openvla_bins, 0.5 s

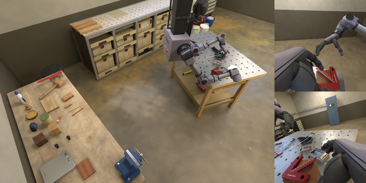R 983 -201 1780, -39 -4 92, 83 -44 33, 96, tips 16 -23 117, 27 117 117, 5 118 118, -17 119 115, -42 111 97. L 948 -393 1841, -44 83 35, -71 -56 43, 28, tips 15 -17 124, 23 -76 126, 5 -43 74, -11 -40 66, -27 -38 59. Base. Camera 1348, -2 -68 -73

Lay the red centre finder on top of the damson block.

done
